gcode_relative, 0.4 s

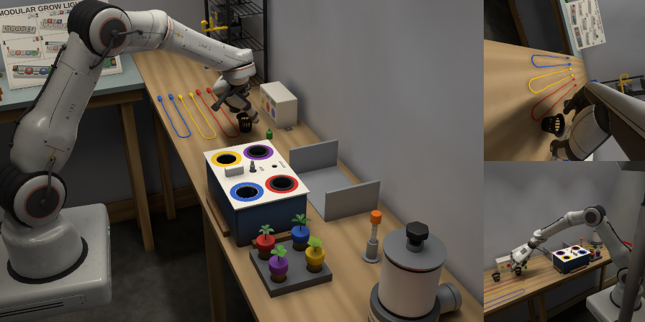R 615 479 62, 48 23 -84, -43 90 0, 44, tips 21 21 177, 21 112 178, 9 61 105, -14 57 94, -30 55 85. Base. Camera 303 -970 800, 17 83 -52, 97 -22 -3

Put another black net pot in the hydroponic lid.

G91 G1 X-0.4 Y-0.4 Z-3.7 A0.0 B0.0 C0.0 S44.6
